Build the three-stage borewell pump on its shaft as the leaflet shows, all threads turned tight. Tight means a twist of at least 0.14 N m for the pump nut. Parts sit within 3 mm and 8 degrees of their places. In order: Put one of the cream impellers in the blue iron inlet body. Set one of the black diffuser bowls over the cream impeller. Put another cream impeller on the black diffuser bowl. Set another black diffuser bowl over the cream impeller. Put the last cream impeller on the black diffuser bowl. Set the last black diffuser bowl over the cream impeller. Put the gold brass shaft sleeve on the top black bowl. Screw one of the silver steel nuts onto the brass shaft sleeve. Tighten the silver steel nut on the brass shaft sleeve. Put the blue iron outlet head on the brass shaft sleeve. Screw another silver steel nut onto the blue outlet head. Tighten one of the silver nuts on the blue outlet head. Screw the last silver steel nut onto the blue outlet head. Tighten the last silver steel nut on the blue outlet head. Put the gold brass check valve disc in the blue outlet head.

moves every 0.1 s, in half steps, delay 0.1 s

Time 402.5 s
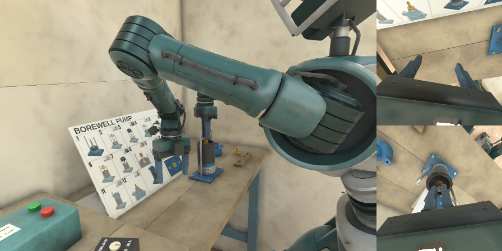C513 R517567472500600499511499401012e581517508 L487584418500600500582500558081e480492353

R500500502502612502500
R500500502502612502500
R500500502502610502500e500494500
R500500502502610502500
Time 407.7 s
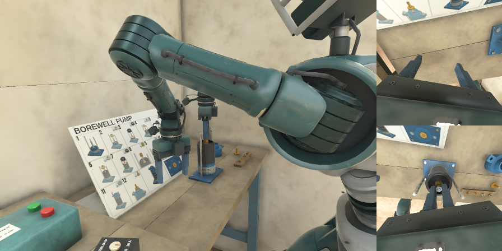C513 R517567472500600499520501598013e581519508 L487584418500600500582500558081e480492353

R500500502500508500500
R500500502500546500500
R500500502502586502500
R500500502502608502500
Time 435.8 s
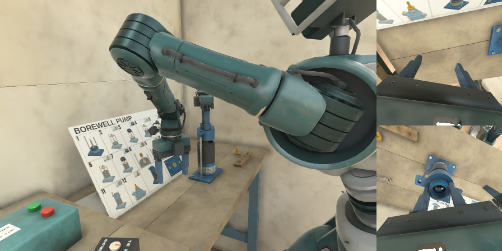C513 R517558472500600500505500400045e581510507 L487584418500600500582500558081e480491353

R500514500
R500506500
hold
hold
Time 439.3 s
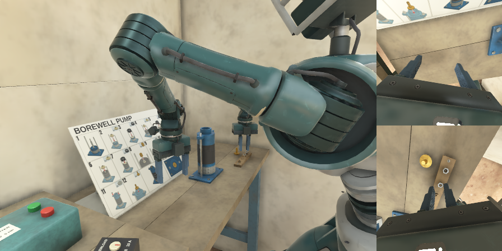C513 R566595513500600500600500501022e638524509 L487584418500600500582500558081e480491353

hold
R505512497
R507524495500504500500
R507530497
R502528498
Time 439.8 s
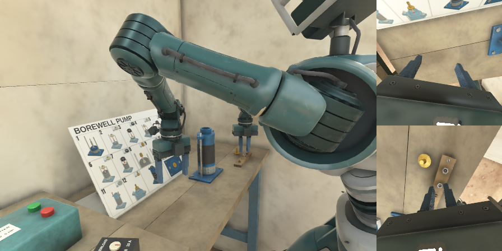C513 R567599512500600500600500500022e638524509 L487584418500600500582500558081e480491353

R500518500
hold
R500500500
hold
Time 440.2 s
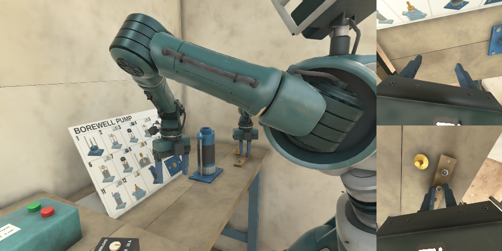C513 R567602512500600500600500499022e638525509 L487584418500600500582500558081e480491353

R500500500500500500478
hold
hold
hold
R500494500500498500500
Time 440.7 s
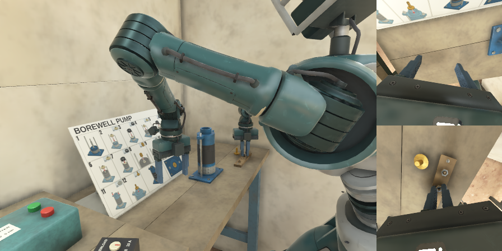C513 R567602512500600500600500499012e638525509 L487584418500600500582500558081e480491353

R498468498500490500500
R493438494500478498500
R481416482500462498500e493484505
R466406466500446498500e475484511
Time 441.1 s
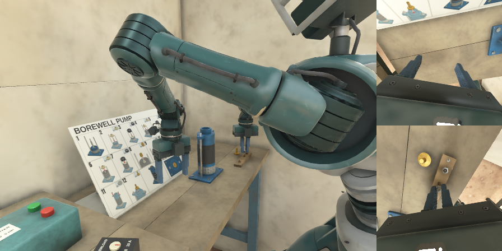C513 R567595512500600500600500507012e639524509 L487584418500600500582500558081e480491353

R453408453500440498500e456486515
R444418445500438498500e439486518
R437426440500438500500e425482515
R434430437500440500500e416480513
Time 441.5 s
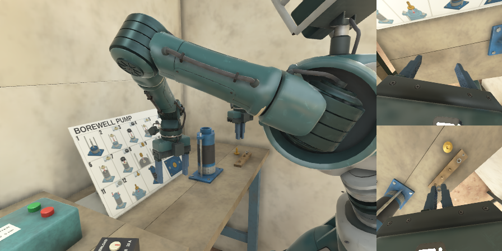C513 R555575501500600500585500552012e626520513 L487584418500600500582500558081e480491354

R432436434500440498500e408476509
R429442432500438498500
R427446429500438500500
R426452427500440500500
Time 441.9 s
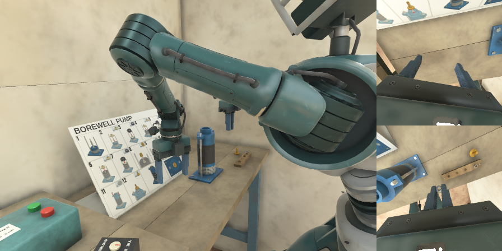C513 R542563490500600500559500581012e611516514 L487584418500600500582500558081e480491353

R424458425500440500500
R422464424500438498500
R418474423500438500500
R420488424500440500500
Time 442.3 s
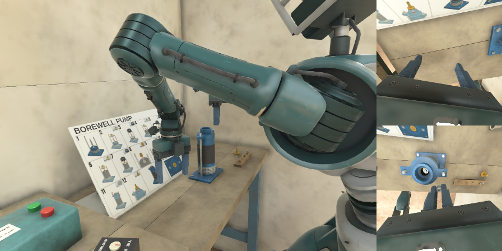C513 R524553473501600500512500599012e583511508 L487584418500600500582500558081e480491353

R436516437500448500500e422498461
R454536456500456500500
R478530479500474500500
R493512494
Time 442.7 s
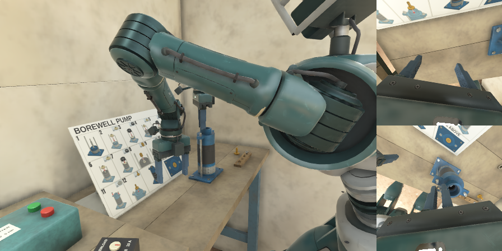C513 R511557461501600500477500597012e571511502 L487584418500600500582500558081e480491354

hold
hold
R500500500
hold
R502504502
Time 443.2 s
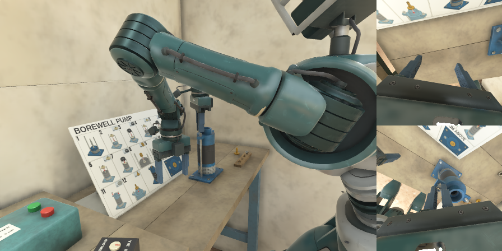C513 R511557461500600500475500597012e571512502 L487584418500600500582500558081e480491353

R502510502
R502514502498500502500
R502514502
R500514500
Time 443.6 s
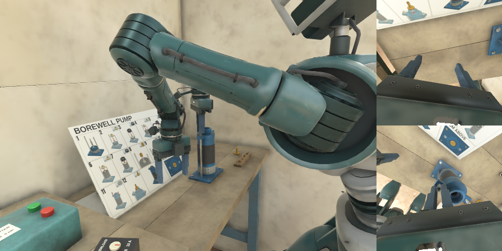C513 R511559461500600500476500597012e571513503 L487584418500600500582500558081e480491353

R500514500
hold
hold
R500504500500542500500
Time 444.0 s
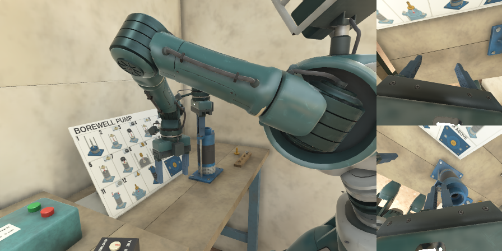C513 R511561461500600499476501597012e572514503 L487584418500600500582500558081e480491353

R500504500500586500500
R498504500500606502500
R498504500500608502500
R500504502500610502500e502492500
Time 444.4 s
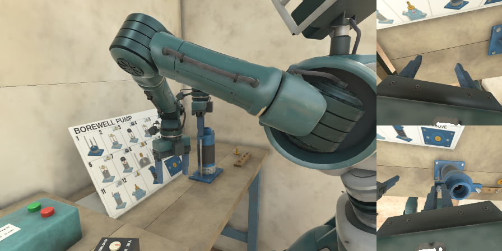C513 R511561461500600500542500591012e572513503 L487584418500600500582500558081e480491353

R500504502500610502500
R500504502500608502500
R500504502500608502500
R500504502501610504500
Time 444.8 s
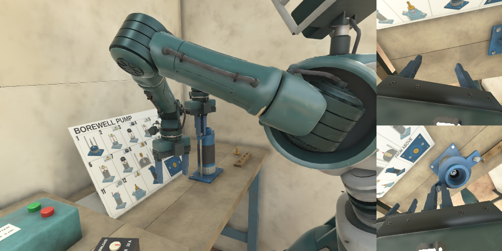C513 R511561461500600499593500536012e572512503 L487584418500600500582500558081e480491354

R500504502501610504500e504490501
R502504502500608502500
R502504502500608502500
R502504502500610502500
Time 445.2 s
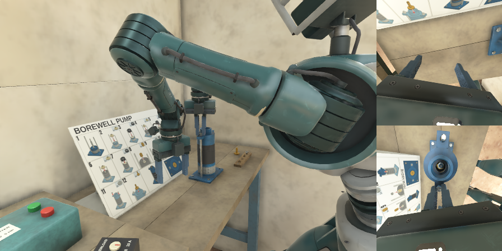C513 R511561461500600500591500460012e572510503 L487584418500600500582500558081e480491353

R502504502500610502500
R502504502500610502500e506486501
R502504502500608502500
R503504503502608502500
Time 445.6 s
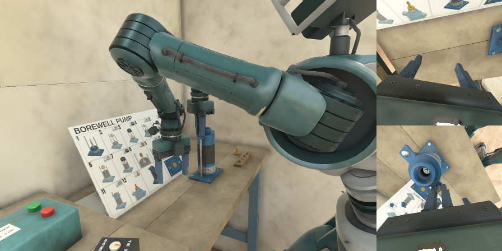C513 R511561461500600499537499407012e572508503 L487584418500600500582500558081e480491353

R503504503502610502500
R504504501500610502500
R504504501500608502500
R504504501500608502500
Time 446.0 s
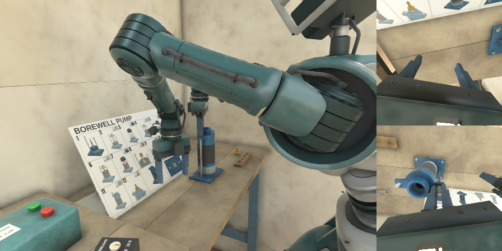C513 R511561461499600500469499405012e572507503 L487584418500600500582500558081e480491353

R504504501500608502500
R504504501500610502500e500490498
R502504500498610500500
R502504500498610502500
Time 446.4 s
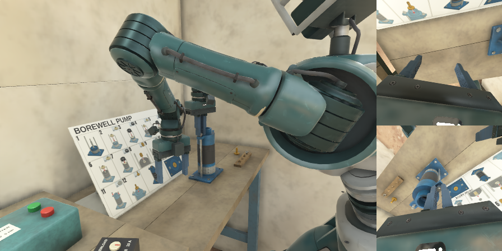C513 R511561461499600500411499454012e573506503 L487584418500600500582500558081e480491353

R502504498500608502500e502488498
R502504500500608502500
R502504500500604502500
R502500500500582502500
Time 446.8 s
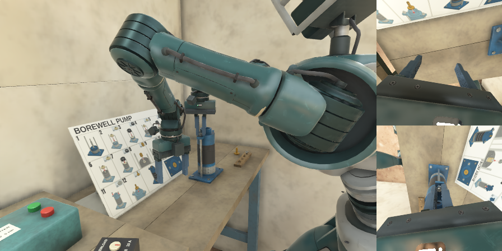C513 R511561461500600500407500538012e573503502 L487584418500600500582500558081e480491353

R500496500500554502500
R500496500500528502500
hold
hold
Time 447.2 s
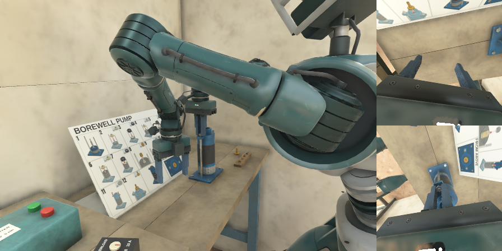C513 R511561461500600500420500559012e573502502 L487584418500600500582500558081e480491353

R500496500500500500510
R500496500500500500507
hold
hold
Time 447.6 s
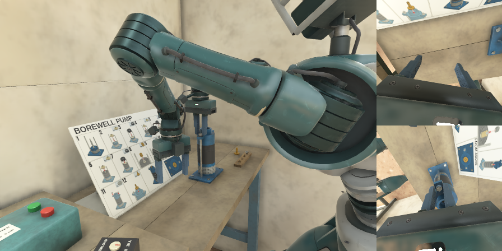C513 R511561461500600500420500560019e573502502 L487584418500600500582500558081e480491353

R500502500500498500500
R500502500500488500500
R500502500500472500500
R500502500500440498500
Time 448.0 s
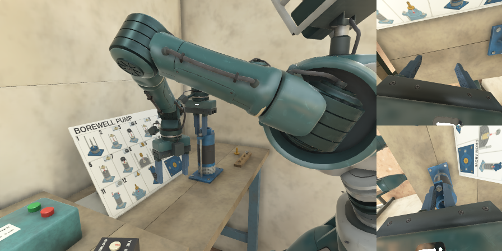C513 R511561461500600500416500555019e573502502 L487584418500600500582500558081e480491353

R500502500500410498500
R498500500500394498500e500508502
R500500500500392498500
R500500500500392498500
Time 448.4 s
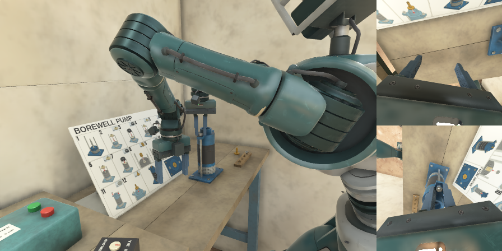C513 R511561461500600500400500493019e573504502 L487584418500600500582500558081e480491353

R500500500500392498500
R500500500500390498500
R500500500500390498500e498504500
R500500500500392498500
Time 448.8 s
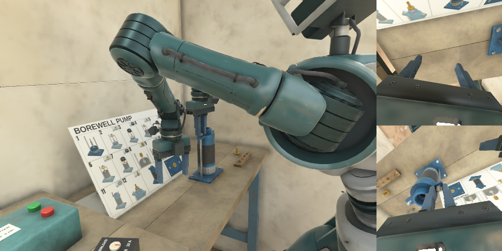C513 R511561461500600500435500424019e573507503 L487584418500600500582500558081e480491353

R500500500500392498500
R500500500500390498500
R500500500500392498500
R500500500500392498500
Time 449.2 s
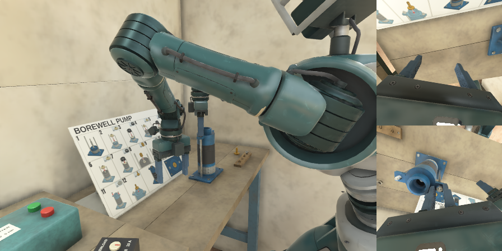C513 R511561461500600499508499400019e572508503 L487584418500600500582500558081e480491353

R500500500502392498500
R500500502502390498500
R500500500500390498500e500502500
R500500500500392498500
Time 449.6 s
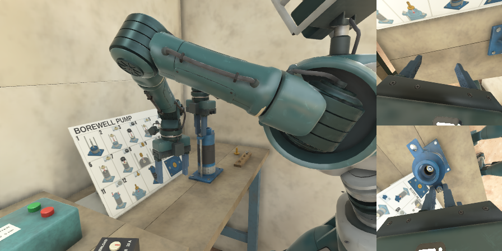C513 R511561462500600500582500443019e572510503 L487584418500600500582500558081e480491353

R500500500500392498500
R500500500501392496500
R500500500501390496500
R500500500500390498500
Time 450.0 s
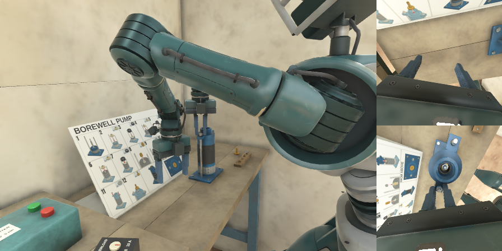C513 R511561462500600500598500518019e572512503 L487584418500600500582500558081e480491353

R500500500500390498500
R500500500500392498500
R498500500500392498500e500498500
R500500500500392498500
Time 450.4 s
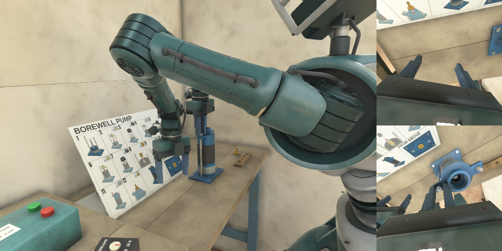C513 R511561462500600500556500583019e572513503 L487584418500600500582500558081e480491353

R500500500500398498500
R500502500500434498500
hold
hold
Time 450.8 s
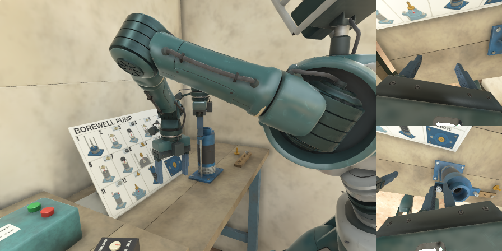C513 R511561462500600499511501599019e572513503 L487584418500600500582500558081e480491353

R500500498500500500481
hold
hold
hold
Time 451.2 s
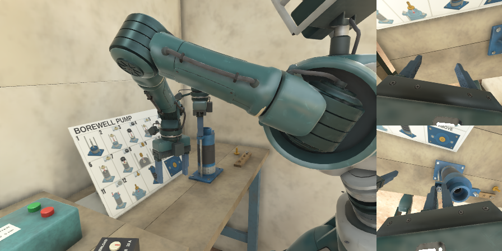C513 R511561461500600499511500599012e571513503 L487584418500600500582500558081e480491353

R500500500500508500500
R500500500500546502500
R500500500502586502500
R500500500502606502500
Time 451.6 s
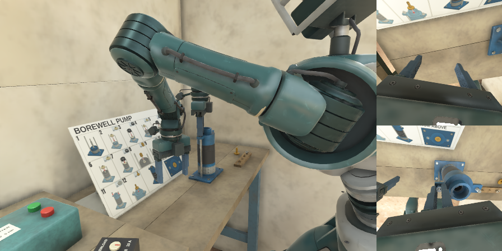C513 R511561461500600500541500591012e571513503 L487584418500600500582500558081e480491353

R500500500500610502500
R500500500500612502500e502492500
R500500500499612504500
R500500500499612504500
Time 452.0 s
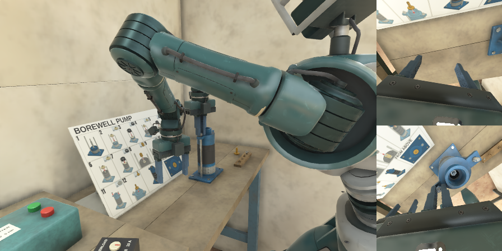C513 R511561461500600500594500533012e572512503 L487584418500600500582500558081e480491354

R500500500499612504500
R500500500499612504500e500488498
R500500500499612504500
R500500500499610504500
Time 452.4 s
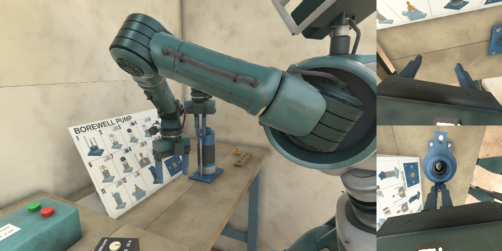C513 R511561461500600500589500454012e572510503 L487584418500600500582500558081e480491354

R500500500499610504500
R500500500499612504500
R500500502502612502500e500488498
R500500502502612502500
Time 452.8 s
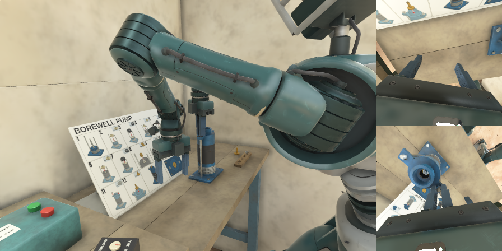C513 R511561461500600499529499404012e572509503 L487584418500600500582500558081e480491353

R500500502502612502500
R500500502501612504500
R500500502501612504500
R500500502501612504500e502486498
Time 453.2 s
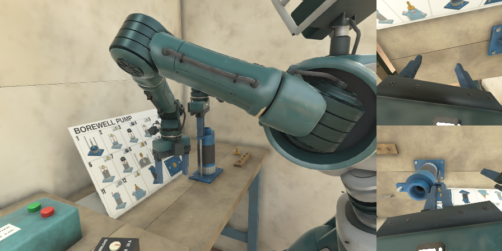C513 R511561461500600500460500408012e572508503 L487584418500600500582500558081e480491353

R500500502500612502500
R500500502500612502500
R500500502500612502500
R500500502500612502500
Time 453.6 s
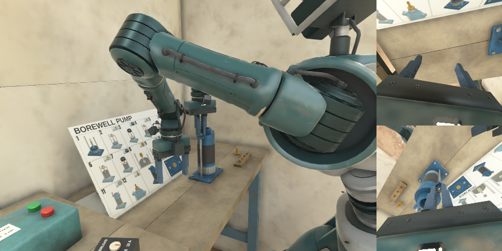C513 R511561461500600499406500466012e573506502 L487584418500600500582500558081e480491353

R500500502502612502500e502486498
R500500502502612502500
R500500502501604504500
R502500502502566502500
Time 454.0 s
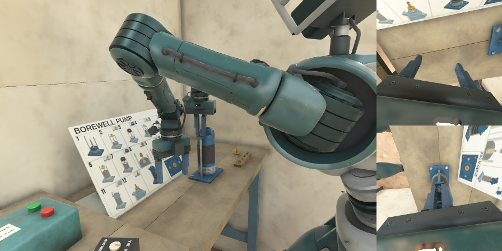C513 R511561461501600499410501544012e573503502 L487584418500600500582500558081e480491353

R502500502500526502500
hold
hold
R502500502502500500510
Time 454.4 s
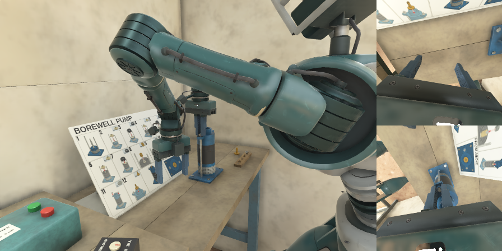C513 R511561461500600499421500562012e573503502 L487584418500600500582500558081e480491353

R502500502502500500507
hold
R500500500500498500500
R498500500500490500500
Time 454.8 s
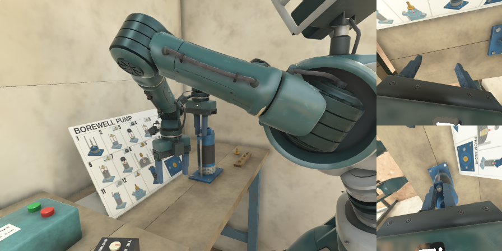C513 R511561461500600500421500562019e573503502 L487584418500600500582500558081e480491354

R500500500500454498500
R500500500500414498500
R500500500500394498500e498504500
R500500500500390498500
